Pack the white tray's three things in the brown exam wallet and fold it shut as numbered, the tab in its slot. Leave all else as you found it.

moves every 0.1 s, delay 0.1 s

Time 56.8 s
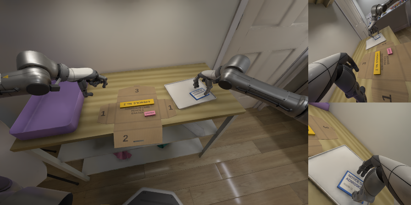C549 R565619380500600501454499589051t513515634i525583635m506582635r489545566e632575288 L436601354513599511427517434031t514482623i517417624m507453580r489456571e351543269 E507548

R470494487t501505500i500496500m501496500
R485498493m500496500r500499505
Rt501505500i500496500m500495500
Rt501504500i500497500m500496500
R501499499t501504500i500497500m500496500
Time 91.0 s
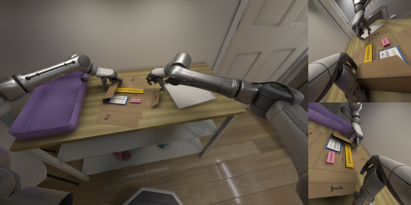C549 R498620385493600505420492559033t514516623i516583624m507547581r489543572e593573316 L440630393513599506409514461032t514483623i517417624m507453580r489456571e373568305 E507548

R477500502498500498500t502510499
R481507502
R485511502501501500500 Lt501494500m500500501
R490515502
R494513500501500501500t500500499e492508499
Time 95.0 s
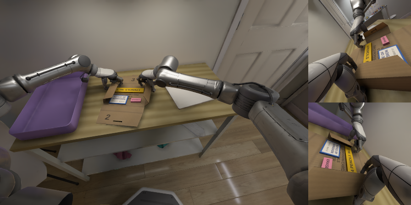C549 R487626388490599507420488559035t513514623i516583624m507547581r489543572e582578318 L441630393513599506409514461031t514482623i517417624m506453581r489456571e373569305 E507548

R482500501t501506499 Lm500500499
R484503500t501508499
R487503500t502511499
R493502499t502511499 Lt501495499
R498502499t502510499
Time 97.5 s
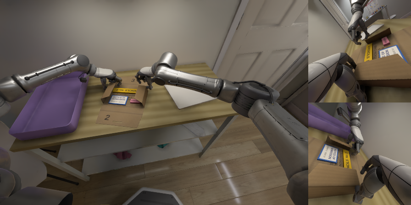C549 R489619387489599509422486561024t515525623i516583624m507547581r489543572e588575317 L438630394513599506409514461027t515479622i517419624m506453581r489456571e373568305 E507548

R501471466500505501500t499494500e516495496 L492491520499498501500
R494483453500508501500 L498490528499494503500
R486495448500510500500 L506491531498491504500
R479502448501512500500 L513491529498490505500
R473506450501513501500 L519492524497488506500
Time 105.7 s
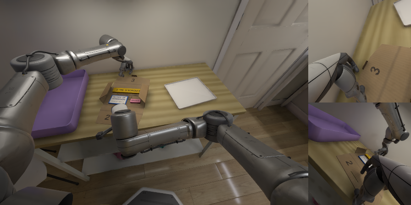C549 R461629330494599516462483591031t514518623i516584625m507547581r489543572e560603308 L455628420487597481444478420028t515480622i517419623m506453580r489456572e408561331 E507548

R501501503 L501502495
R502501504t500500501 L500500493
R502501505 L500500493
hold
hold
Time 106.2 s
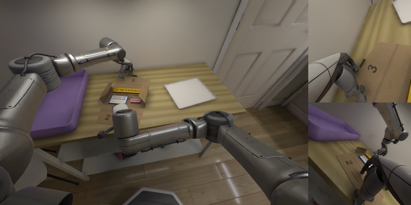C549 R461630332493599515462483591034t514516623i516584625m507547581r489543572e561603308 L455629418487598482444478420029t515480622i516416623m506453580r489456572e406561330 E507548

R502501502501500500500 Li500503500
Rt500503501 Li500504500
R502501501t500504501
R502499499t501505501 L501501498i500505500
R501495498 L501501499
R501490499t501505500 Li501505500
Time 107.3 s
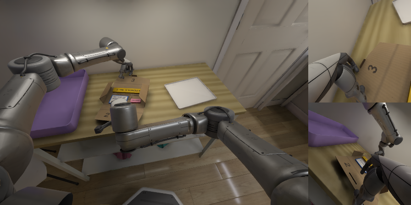C549 R461620333493598516462483591033t514516624i516584625m507547581r489543572e559598311 L455629419488598482444478420028t515480622i516418624m506453580r489456572e406561330 E507548

R502473514500498500500
R502473518500496500500t501506498
R502474521500493500500t501504499e510478511 Li500504500
R502476523501491500500t500498500e513477511 Li500502500
R503479526501491500500t499496501 Li500501500
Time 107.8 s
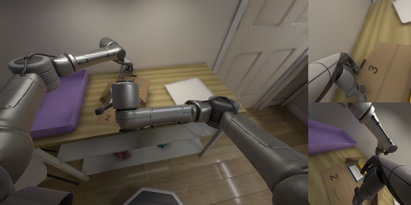C549 R462607343492599515454483587028t515521623i516584625m507547581r489543572e562588316 L455630418487598482444478420027t515480622i517422623m506453580r489456572e406561330 E507548

R503483528500492501500 Li500499500
R503488530501492502500
R503493530503492502500
R503499530504492503500 Li500498500
R503504529505492504500
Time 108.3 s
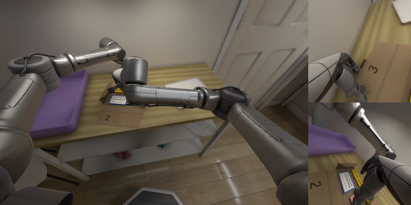C549 R462602359488598517441480578032t514518623i516584625m507547581r489543572e568582318 L455630418487598482444478420027t515480622i517421623m506453580r489456572e406561330 E507548

R503507529503494503500e509499499 Li499498501
R503509528501495501500 L501499499i499497501
R503514526501495501500
R503519523501495501500
R503523518500496501500 Li499497501
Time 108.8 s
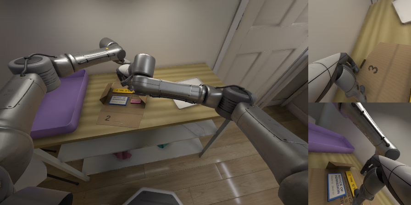C549 R463608375484597518434476571032t514518623i516584625m507547581r489543572e571582318 L455630418487598482444478420027t515480622i517420623m506453580r489456572e406561330 E507548

R502524511500497500500 Li499496501
R501523506
R501518503
R501510501
R501503499 Li499496501
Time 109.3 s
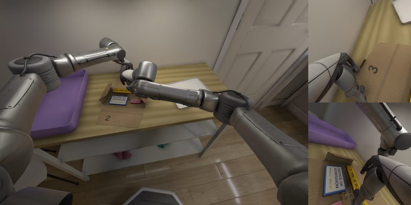C549 R464619379484597517432476569032t514518623i516584625m507547581r489543572e570587316 L455630418487598482444478420028t515480622i517420623m506453580r489456572e406561330 E507548

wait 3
Li499496502
hold
hold
R500499489500503500500 Li499495501
R499499476499506500500
R498500462499509499500e498515493
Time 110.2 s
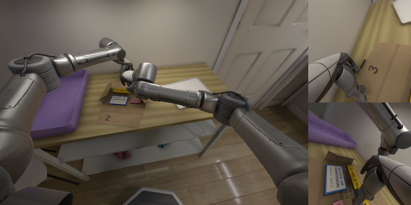C549 R464619376484597518434476571032t514518623i516584625m507547581r489543572e570590315 L455630418488598482444478420028t515480622i517419624m506453580r489456572e406561330 E507548

R498501454499512499500e495518492
R498502450498514499500e490520491
R499504450498515498500e485521490
R499508452498515498500e482521488
R500510455498515499500e480521487
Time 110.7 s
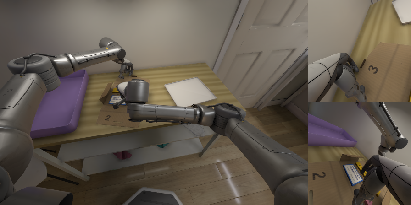C549 R463620351489598518452479585032t514518623i516584625m507547581r489543572e565601310 L455629418488598482444478420028t515480622i516419624m506453580r489456572e406561330 E507548

R501512457498515498500e479521486
R501512460498515498500e477520486
R500509468498512499500e481515488
R500506477499508499500
R501503488499504499500
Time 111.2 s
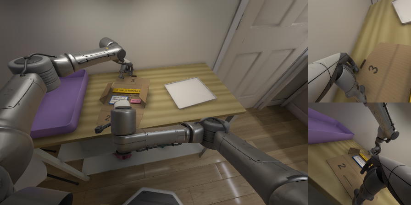C549 R463626332495598517475482595032t514518623i516584625m507547581r489543572e556610303 L455630419488598482444478420028t515480622i516418624m506453580r489456572e406561331 E507548

R501501496 Li499497501
hold
hold
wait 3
R501502499
R501506500
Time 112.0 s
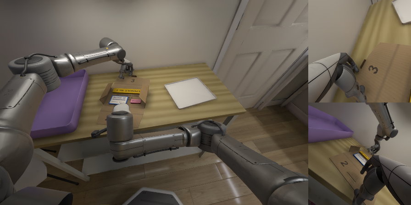C549 R463627330496598517476483596032t514518623i516584625m507547581r489543572e555611302 L455630419488598482444478420028t515480622i516419624m506453580r489456572e406561331 E507548

R501508500
R500507500
R501503502
R501501504
R501501505
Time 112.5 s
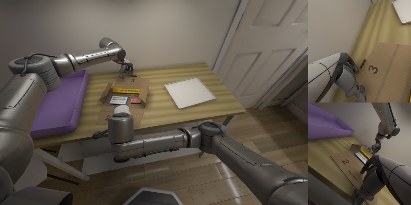C549 R463630331496599517476483596032t514518623i516584625m507547581r489543572e556612302 L455630419488598482444478420028t515480622i516418624m506453580r489456572e406561331 E507548

R502500505 L501501498i500497501
R502498503
R501496501501499500500t500502500 Li500498501
R500492500501498500500
R500489500500498500500
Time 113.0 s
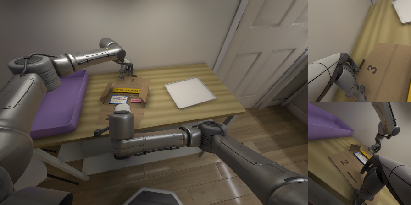C549 R463628332496598517475483595033t514516623i516584625m507547581r489543572e556611303 L455630419488598482444478420028t515480622i516418624m506453580r489456572e406561330 E507548

R500487501500497500500
R500485502500496500500t501504500e502490508
R500483503500496500500e503488509
R500481505500496500500
R500482506501495500500t501505499 Li500499501
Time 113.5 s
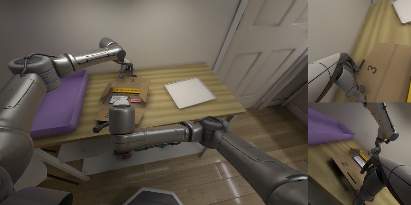C549 R463622334495599516470483594034t514516624i516584625m507547581r489543572e556606306 L455630419488598482444478420028t515480622i516418624m506453580r489456572e406561331 E507548

R500484505501495500500t501506499 L501501497
R501490503500497500500
Rt501507499
L501501498i500501500
Rt501507499
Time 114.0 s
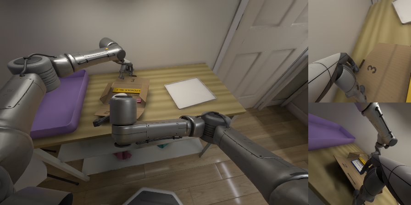C549 R463617335494599516465483592033t514516623i516584625m507547581r489543572e557604308 L455630418488598482444478420029t515480622i516417624m506453580r489456572e406561330 E507548

hold
Li500501500
Rt501507499 Li500502500
hold
hold
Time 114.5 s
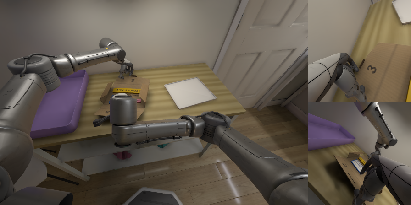C549 R463617335494599516465483592032t514517623i516584625m507547581r489543572e557604308 L455630418488598482444478420029t515480622i516417624m506453580r489456572e406561330 E507548

Rt501507500 Li500503500
R501498501
R501494504501498501500e506489508
R500488508501495501500e512477516
R501483513500492500500e513474516 Li501504500
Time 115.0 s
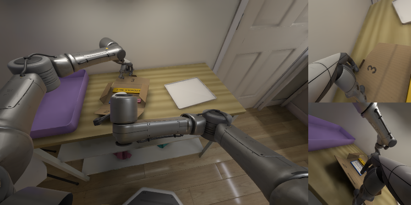C549 R463614336493598517462482591032t514517623i516584625m507547581r489543572e559599311 L455629419488598482444478420029t515480622i516417624m506453580r489456572e406561331 E507548

R501480517500490500500e513478512
R501480521500490500500t501506499e512481510
R502481524500491500500e512482509
R502484527500492501500e511484507 Li501504499
R502487529501493501500e510487505
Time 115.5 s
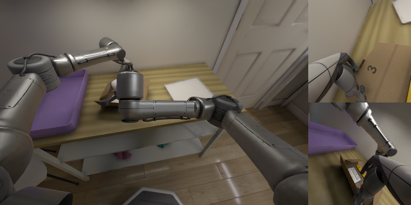C549 R463604348491599514448483584028t515521622i516584625m507547581r489543572e564588316 L455629419488598482444478420028t515480622i516418624m506453580r489456572e406561330 E507548

R503491529502493502500e510489504
R502495528503493503500
R502499524504493503500t500501500 Li501504500
R501501518505494503500
R502501510503496503500t500500501
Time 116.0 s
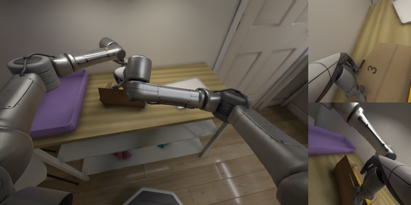C549 R463602361486597518438478575027t515523622i516584625m507547581r489543572e569585317 L455630418487598482444478420028t515480622i517419623m506453580r489456572e406561330 E507548

Rt500499500
hold
Rt500498500 Li500502500
R500499499t500498501
Rt499497501 Li500501500
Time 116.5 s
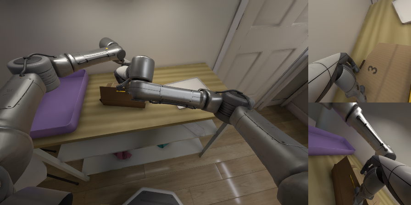C549 R463602362485597518438476574028t515521623i516584625m507547581r489543572e570586317 L455630418487598482444478420027t515480622i517420623m506453580r489456572e406561330 E507548

hold
Rt500498500
Rt500498500 Li500501500
Li500500501
Li500499500
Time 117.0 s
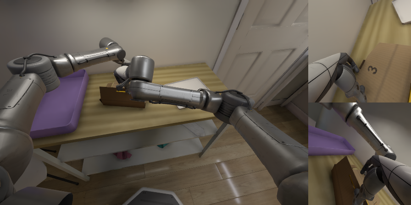C549 R463602362485597518438476574032t514518623i516584625m507547581r489543572e570586317 L455630418487598482444478420027t515480622i517420623m506453580r489456572e406561330 E507548

hold
R501500500
R501502507500499500500
R502504515500497500500t500501500
R502507521501496500500 Li500499501
R502512523501495500500
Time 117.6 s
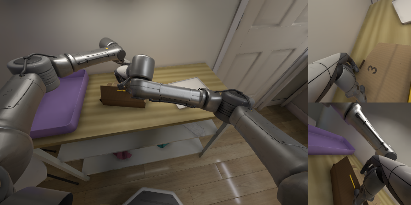C549 R463604367484597518436476573033t514517623i516584625m507547581r489543572e570585317 L455630418487598482444478420028t515480622i517420623m506453580r489456572e406561330 E507548

R502516521500495501500t500502500
R502519518500495501500t501503500
R502521513t501504500
R502521508501498500500 Li500498501
R501519504t501503500
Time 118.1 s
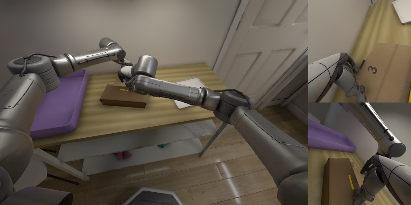C549 R464613376483597516430476568031t514518623i516584625m507547581r489543572e570587316 L455630418487598482444478420028t515480622i517420623m506453580r489456572e406561330 E507548

R501515503t500503500
R501509501
Li500497500
hold
R500500499
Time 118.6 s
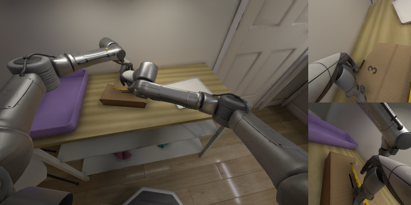C549 R464619378483597517430476567028t515522622i516584625m507547581r489543572e570589315 L455630418487598482444478420028t515480622i517419623m506453580r489456572e406561330 E507548

R500498498t499497503i500501502 Li499497501
R499491492501501502500t498493507i500505505
R497481485502503503500t496483511i500508508e503501499
R496471477504505503500t496483509i500505507e502500500
R495464471505505504500t498489504i500504504
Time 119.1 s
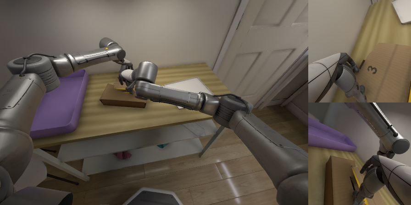C549 R462612372481596520433472569045t512508634i516592633m507547581r489543572e571590315 L455630418487598482444478420028t515480622i517419623m506453580r489456572e406561330 E507548

R495466464504505504500t499494499
R497471457504505503500
R500481451503504502500t500501498 Li499497501
R502491446502503502500t500504499 Li499497502
R504496444t501504500e499514492
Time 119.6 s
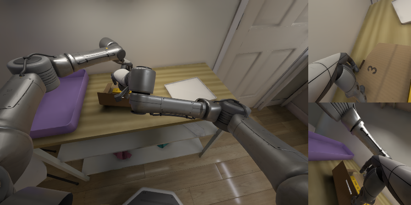C549 R461599350477593529441464572049t511505632i516594634m507547581r489543572e570596312 L455629418488598482444478420028t515480622i517419623m506453580r489456572e406561330 E507548

R506501446501501501500t500503501e498514491
R511516459502501501500e509522485
R517530475502500502500t500501500e521527479
R519533496502499502500e530523479
R518528513503498502500e531513484
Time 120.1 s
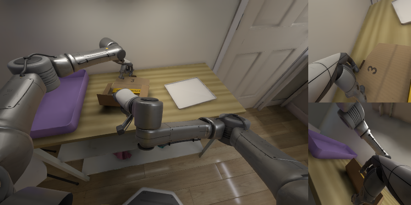C549 R468609334474591532443459571046t512508633i516594634m507547581r489543572e577607304 L455629418488598482444478420028t515480622i516419624m506453580r489456572e406561331 E507548

R512516526502496502500e527500493
R508507532501494502500e523490501 Li499496500
R507504533501491502500
R507506530502489502500
R507509525502490502500
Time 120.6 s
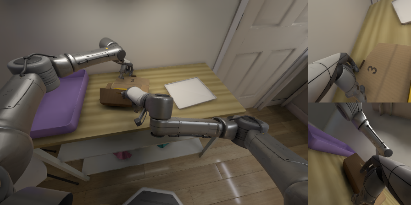C549 R472615349467589532435455561046t512508633i516594635m507547581r489543572e589603303 L455630418488598482444478420028t515480622i517419623m506453580r489456572e406561330 E507548

R506512520501492501500
R504513514500495500500i500499500
R502514509499498499500
R501513505498500498500
R500510503497501497500i500497500
